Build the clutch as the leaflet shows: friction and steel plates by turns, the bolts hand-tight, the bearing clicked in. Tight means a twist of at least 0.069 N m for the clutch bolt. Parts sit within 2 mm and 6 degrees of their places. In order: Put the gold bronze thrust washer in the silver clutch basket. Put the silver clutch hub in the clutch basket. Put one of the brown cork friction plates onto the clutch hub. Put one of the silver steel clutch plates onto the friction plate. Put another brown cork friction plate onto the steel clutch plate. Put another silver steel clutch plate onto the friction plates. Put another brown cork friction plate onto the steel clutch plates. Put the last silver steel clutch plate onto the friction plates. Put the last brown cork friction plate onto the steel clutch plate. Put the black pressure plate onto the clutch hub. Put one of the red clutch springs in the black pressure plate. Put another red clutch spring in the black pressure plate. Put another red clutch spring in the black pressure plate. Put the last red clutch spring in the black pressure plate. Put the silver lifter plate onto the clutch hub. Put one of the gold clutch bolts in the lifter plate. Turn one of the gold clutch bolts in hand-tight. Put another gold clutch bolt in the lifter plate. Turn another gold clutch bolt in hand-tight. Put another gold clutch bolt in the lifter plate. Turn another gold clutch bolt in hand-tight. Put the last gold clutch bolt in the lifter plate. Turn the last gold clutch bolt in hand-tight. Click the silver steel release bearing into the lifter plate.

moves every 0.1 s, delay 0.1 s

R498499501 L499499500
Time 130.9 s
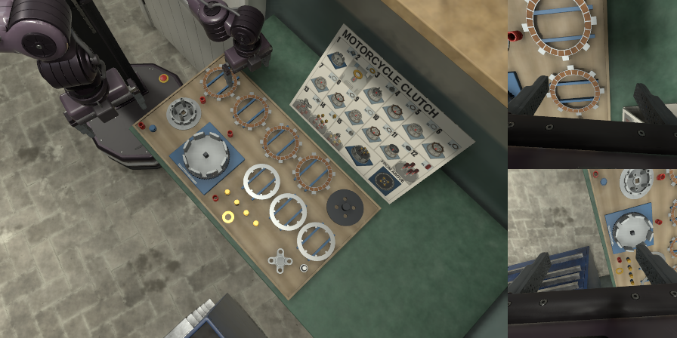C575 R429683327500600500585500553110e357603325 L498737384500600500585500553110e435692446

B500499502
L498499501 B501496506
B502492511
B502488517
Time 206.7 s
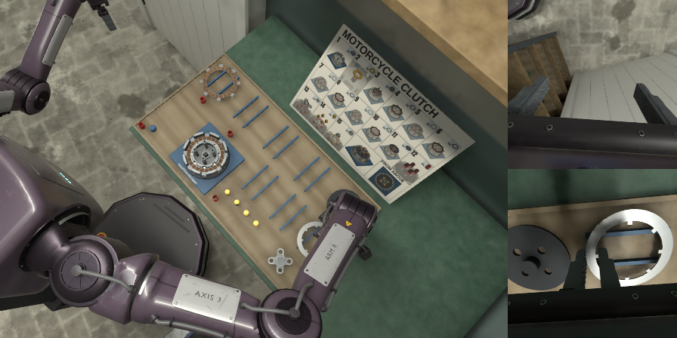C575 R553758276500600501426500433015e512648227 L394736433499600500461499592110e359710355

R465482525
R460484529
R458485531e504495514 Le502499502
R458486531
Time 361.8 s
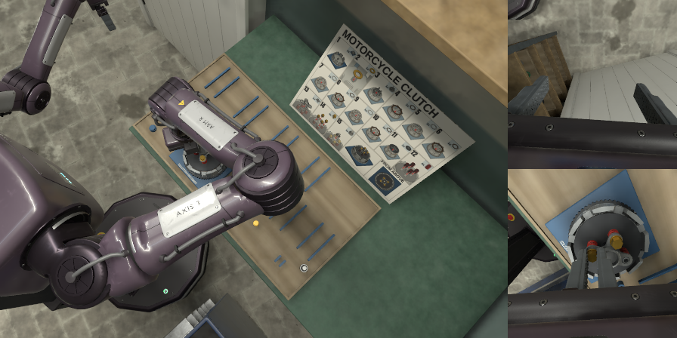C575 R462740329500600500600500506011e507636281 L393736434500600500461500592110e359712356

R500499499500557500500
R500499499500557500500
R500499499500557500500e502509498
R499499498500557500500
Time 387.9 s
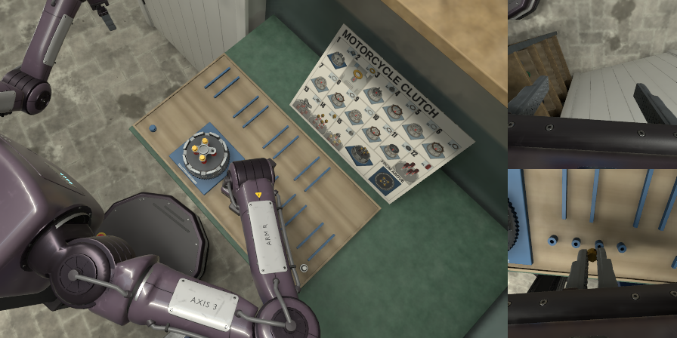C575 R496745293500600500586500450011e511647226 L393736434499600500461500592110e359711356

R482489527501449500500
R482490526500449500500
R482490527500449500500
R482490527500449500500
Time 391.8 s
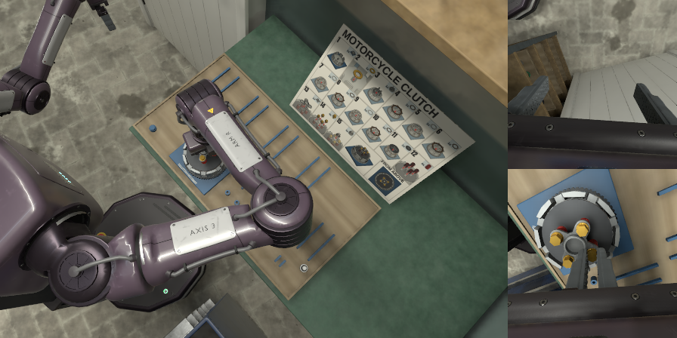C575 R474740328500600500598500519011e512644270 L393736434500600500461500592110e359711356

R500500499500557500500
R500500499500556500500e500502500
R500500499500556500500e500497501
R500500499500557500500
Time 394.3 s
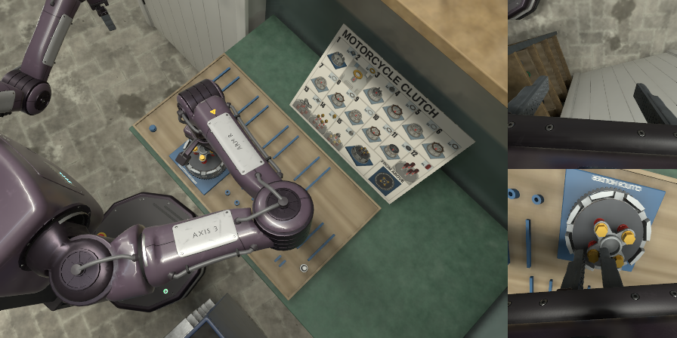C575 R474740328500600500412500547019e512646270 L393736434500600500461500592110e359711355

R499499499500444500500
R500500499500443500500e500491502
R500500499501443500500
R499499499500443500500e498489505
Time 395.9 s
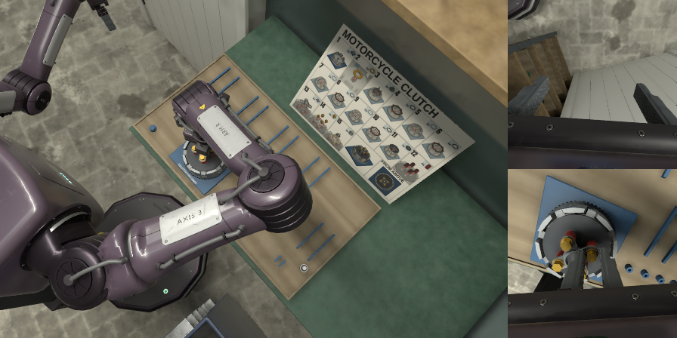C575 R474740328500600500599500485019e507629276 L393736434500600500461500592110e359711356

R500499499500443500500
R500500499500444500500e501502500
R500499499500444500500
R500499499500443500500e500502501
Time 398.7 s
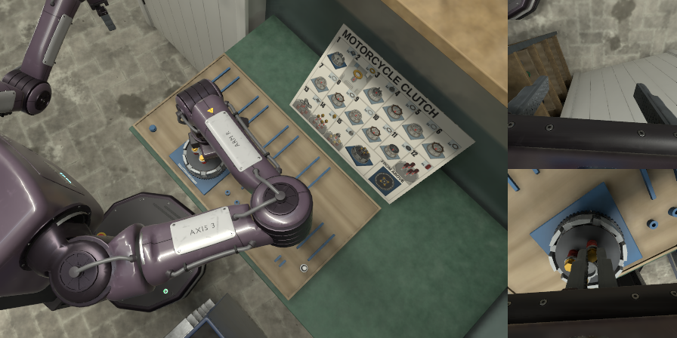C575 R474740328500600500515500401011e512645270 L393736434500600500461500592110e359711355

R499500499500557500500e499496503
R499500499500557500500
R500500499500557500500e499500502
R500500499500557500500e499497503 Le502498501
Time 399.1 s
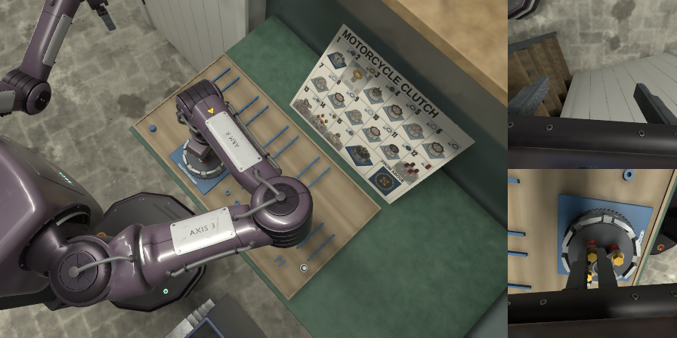C575 R474740328500600500426500432011e512644270 L393736434500600500461500592110e359711355

R500500499500557500500
R499500499500557500500e500501501 Le502501502
R500500499500557500500e498497504
R500500499500553500514
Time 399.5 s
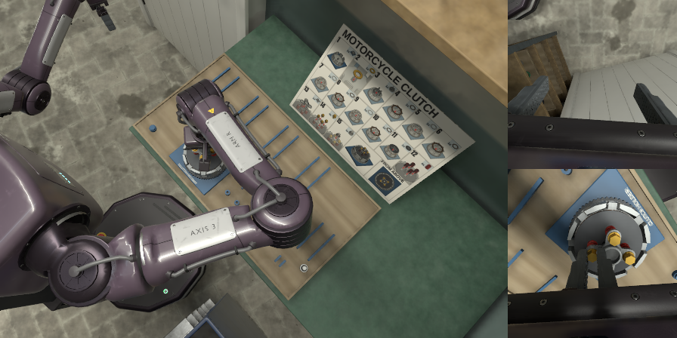C575 R474740328500600500400500502011e512644270 L393736434500600500461500592110e359711355

R500500499500533500508
hold
hold
R499500499500500500500
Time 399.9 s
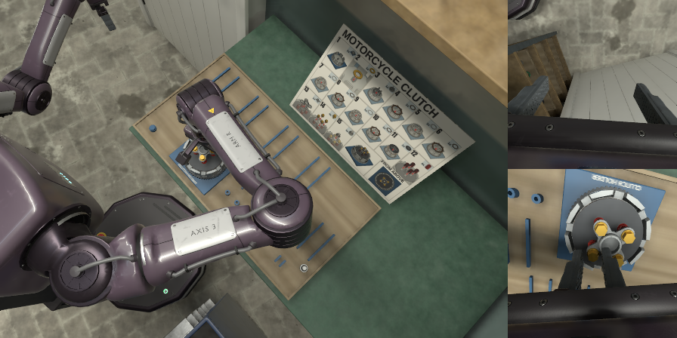C575 R474740328500600500414500551025e512645270 L393736434500600500461500592110e360711355

hold
hold
hold
R499499499501476500500e499495502
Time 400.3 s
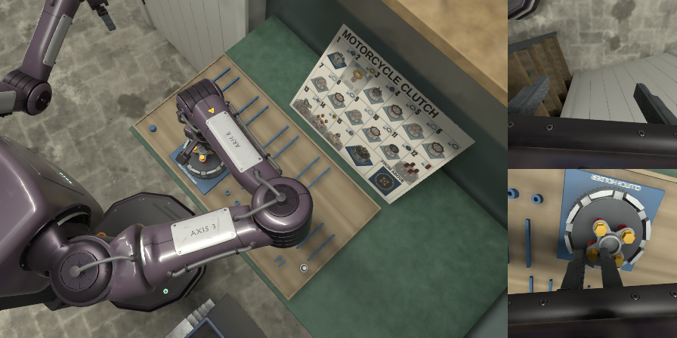C575 R474740328500600500414500551019e512645270 L393736434500600500461500592110e360711355

R499499499500452500500
R500500498500443500500e497490506
R500500499500443500500
R500499499500443500500
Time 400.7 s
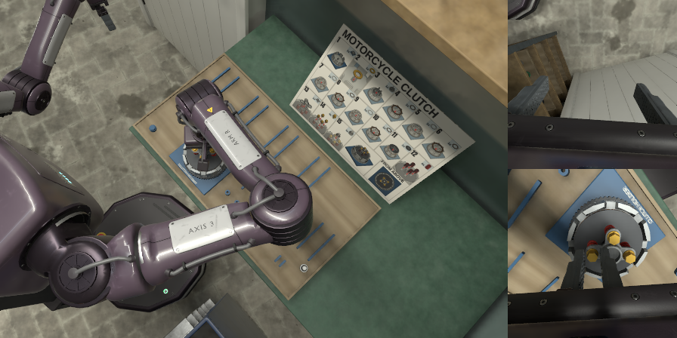C575 R474740328500600500403500474019e511641271 L393736434500600500461500592110e360711355

R500499499500443500500
R500499499501443500500e497489504
R499499499501443500500
R499499499500443499500
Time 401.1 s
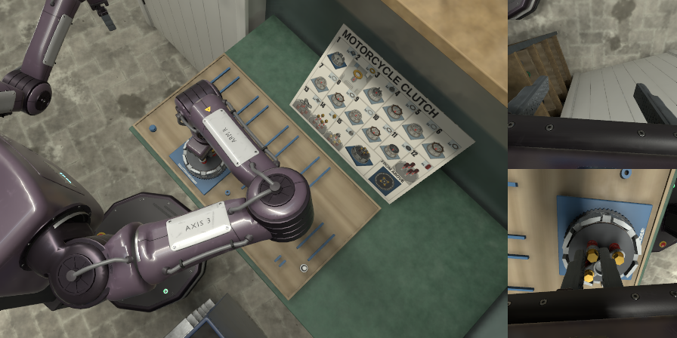C575 R474740328500600500448500414019e511638272 L393736434500600500461500592110e360711355

R499500498500443499500e497490505
R500499499500443500500
R500499499500443500500e496488505
R500500499500443500500
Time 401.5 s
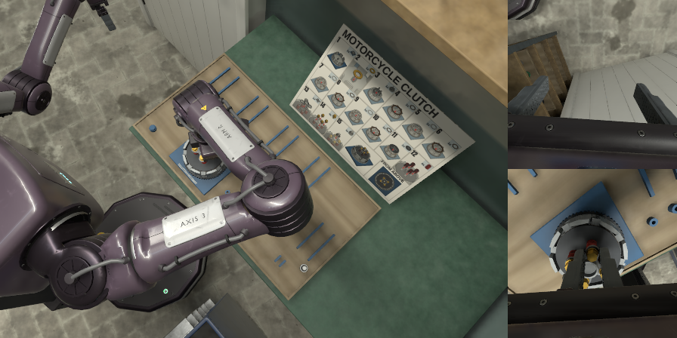C575 R474740328500600500532500405019e509634274 L393736434500600500461500592110e360711355

R500499499500443500500
R499499499500443500500e498496503
R499499499500443500500
R500500499500444500500e500500501
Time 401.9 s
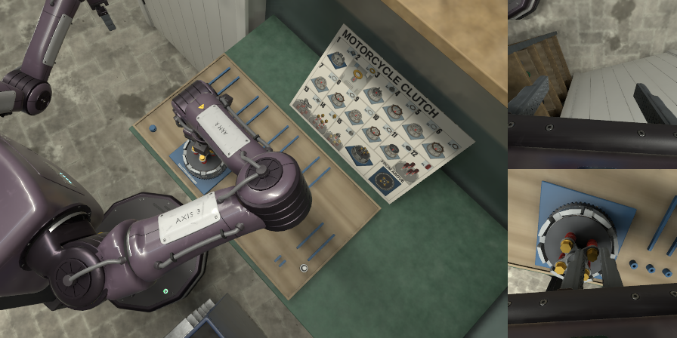C575 R474740328500600500593500464019e508630276 L393736434500600500461500592110e360711355

R500499499501443500500e501503499
R500499498500443500500
R500499499500443500500e500502501
R500500499500443500500
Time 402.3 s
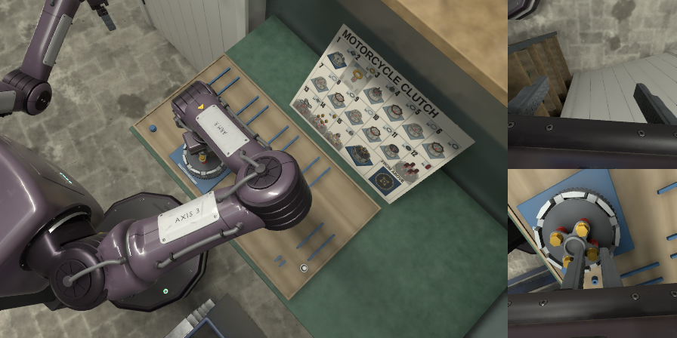C575 R474740328500600500588500548019e507629276 L393736434500600500461500592110e360711355

R500500499500443500500e501503500
R500499499500443500500
R500499498500447500481
R499499499500468500500
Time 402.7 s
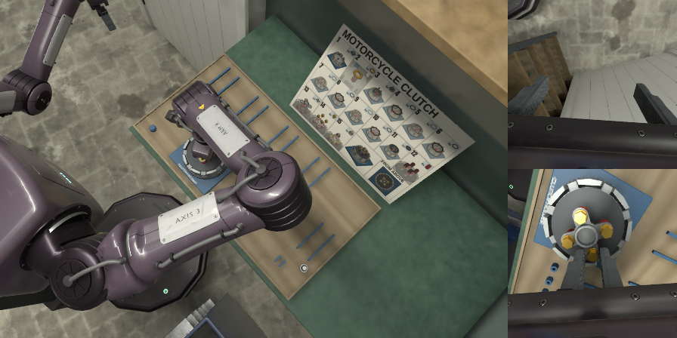C575 R474740328500600500520500598019e508629276 L393736434500600500461500592110e360711355

R499499499500489500500
hold
hold
hold
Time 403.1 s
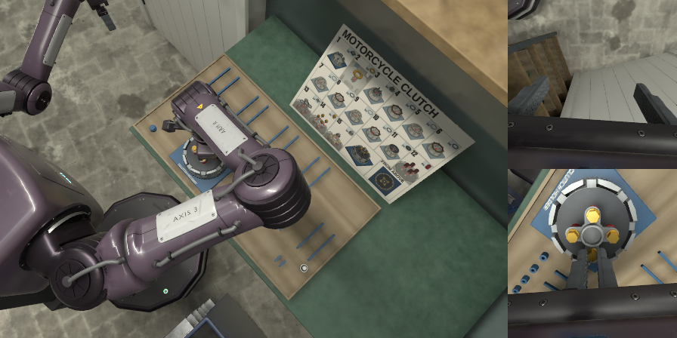C575 R474740328500600500501500600011e507628276 L393736434500600500461500592110e360711355

R500500499500504500500
R500500499500524500500
R500500499500546500500
R500500499501555500500
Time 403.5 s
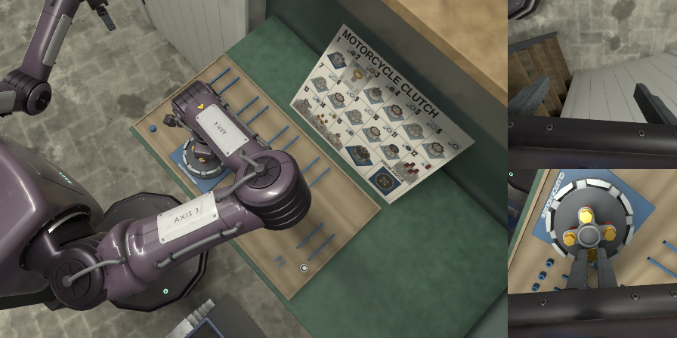C575 R474740328500600500526500596011e507629276 L393736434500600500461500592110e360711355

R500500499501557500500
R500500499500557500500e503511498
R500500499500557500500
R499500499500557500500
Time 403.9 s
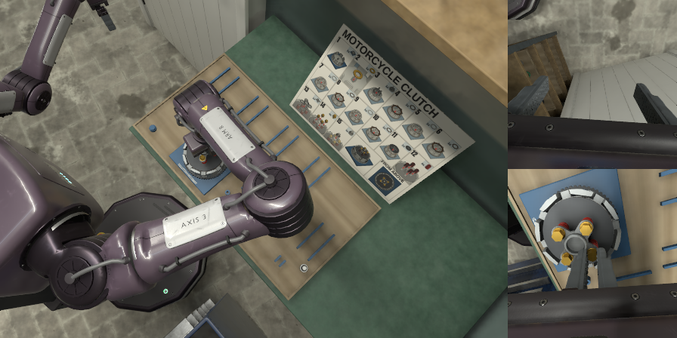C575 R474740328500600500595500532011e510635273 L393736434500600500461500592110e360711355

R500500499500557500500e503510497
R500500498500557500500
R499500499500557500500
R500500499500557500500e502509498
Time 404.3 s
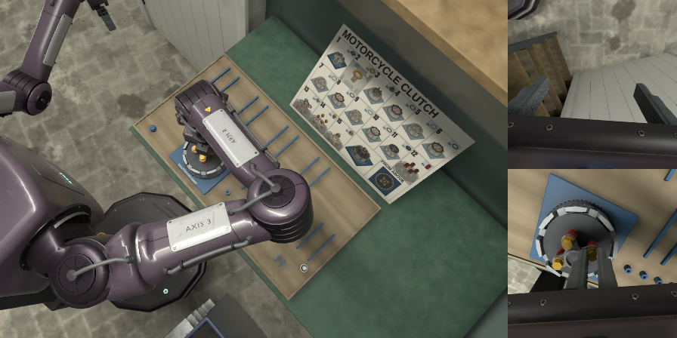C575 R474740328500600500591500458011e511639272 L393736434500600500461500592110e360711355

R500500499500557500500
R500500499500557500500
R500500499500557500500e501507499
R500500499500557500500
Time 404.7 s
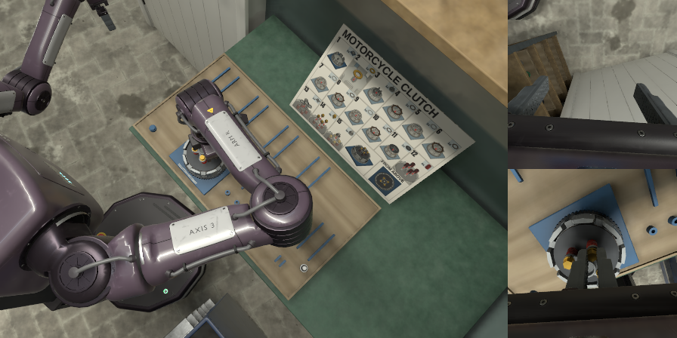C575 R474740328500600500515500401011e512644270 L393736434500600500461500592110e360711355

R499500499500557500500e499500502
R500500498500557500500e499498503 Le500500504
R500500499500557500500
R500500499500557500500e499500502
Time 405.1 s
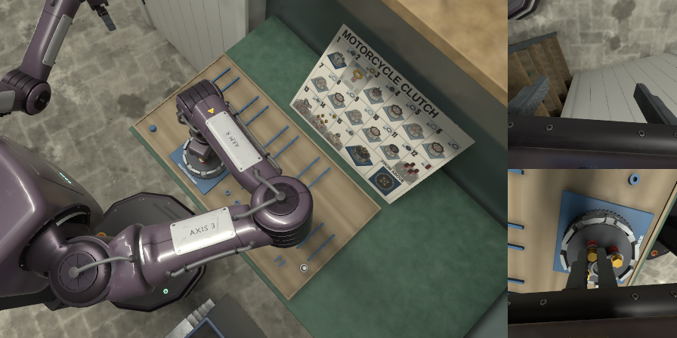C575 R474740328500600500442500418011e512644270 L393736434500600500461500592110e359711355

R500500498500557500500e498496504
R500500498500557500500
R499500499500557500500e499502502 Le502500502
R500500499500557500500e498497504
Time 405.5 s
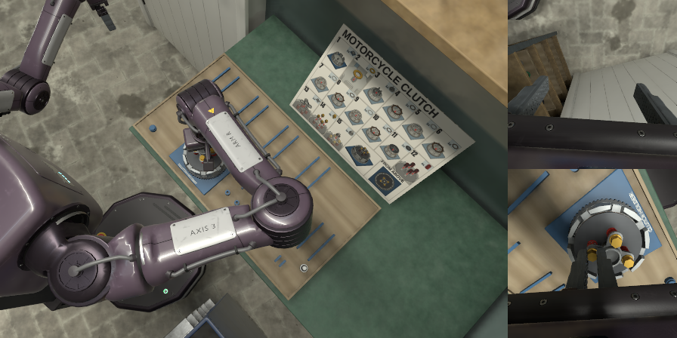C575 R474740328500600500400500492011e512645270 L393736434500600500461500592110e359711355

R500500499500553500514
R499500498500533500508
hold
hold
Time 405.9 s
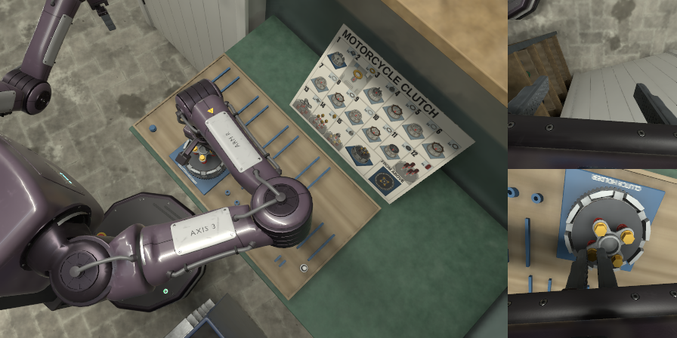C575 R474740328500600500414500551011e512645270 L393736434500600500461500592110e359712356

hold
hold
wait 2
R500499499500476500500
R500499499500452500500e499491503
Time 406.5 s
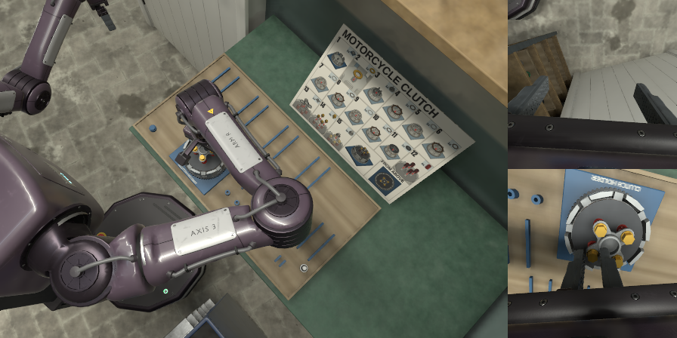C575 R474740327500600500411500546019e512645270 L393736434500600500461500592110e359712356

R500500499500444500500
R499499500500443500500
R499499499500443500500e497490506
R500500499501443500500
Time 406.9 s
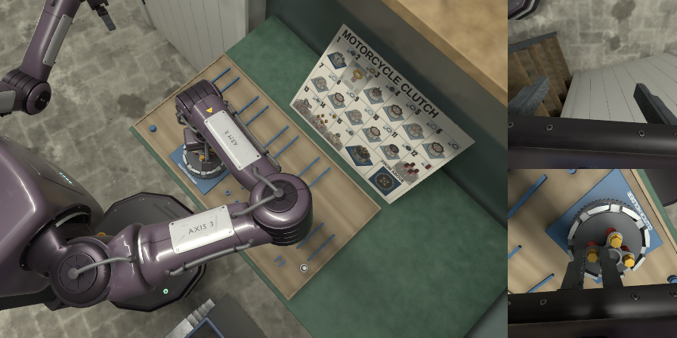C575 R474740328500600500403500474019e511642271 L393736434500600500461500592110e359711356

R500499499501443500500
R500499499500443500500e497490505
R500499499500443499500
R499499499500443499500e495489508
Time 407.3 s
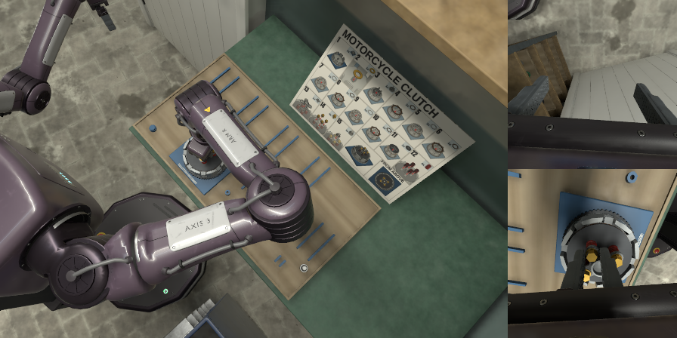C575 R474740328500600500468500405019e510636273 L393736434500600500461500592110e359711356

R499499499500443500500
R500499499500443500500e496489505
R500500499500443500500
R500499499500443500500e495488506
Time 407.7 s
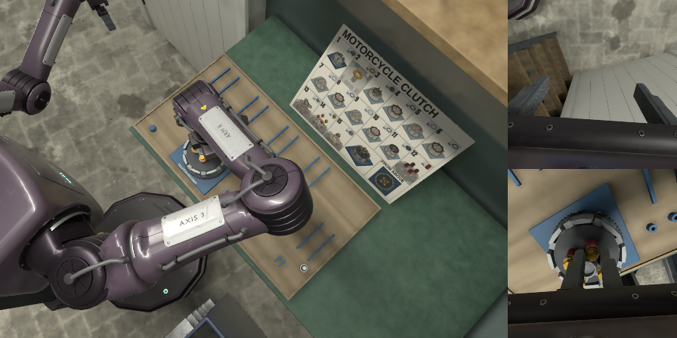C575 R474740328500600500542500409019e509632275 L393736434500600500461500592110e359711356

R499499499500443500500e498495503
R499499499501443500500
R500500498500443500500e500501500
R500500499500443500500e500503501
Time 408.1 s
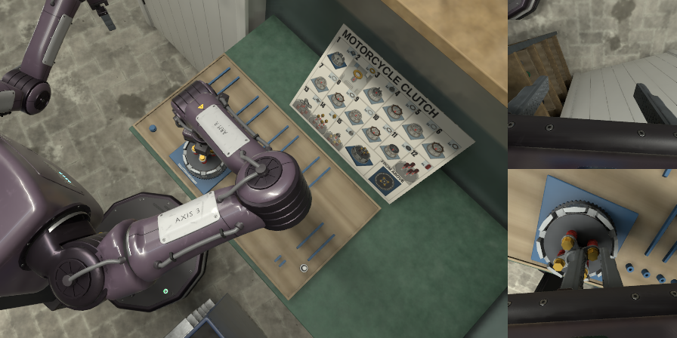C575 R474740328500600500599500485019e507629276 L393736434500600500461500592110e359711356

R500499499500443500500
R500499499500443500500e501502500
R500499499500443500500
R500500499500443500500e501503500
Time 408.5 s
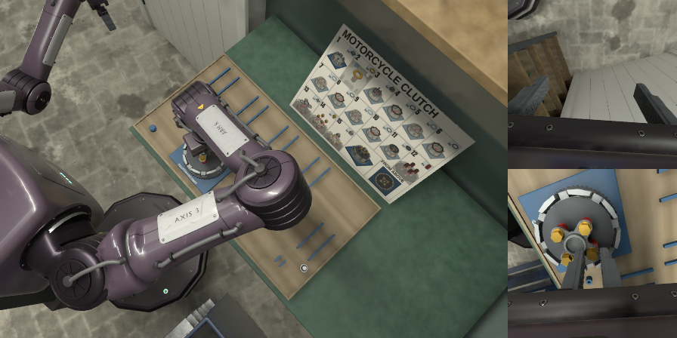C575 R474740328500600500575500566019e508629276 L393736434500600500461500592110e359711356

R500499499500443500500
R500500499500448500481
R499499499500468500500
R499499499500489500500
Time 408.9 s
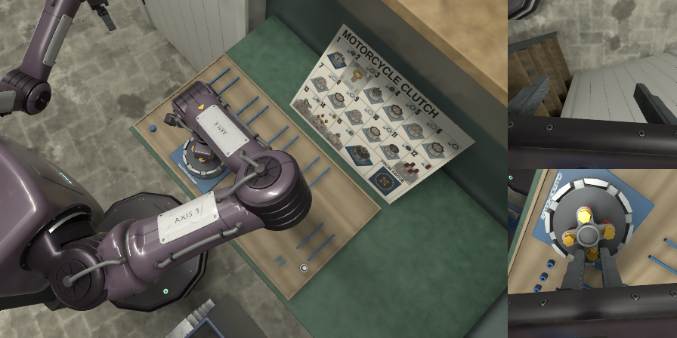C575 R474740328500600500511500599019e507628276 L393736434500600500461500592110e359711356

R499500499500498500500
hold
R500500498
R500500498500504500500
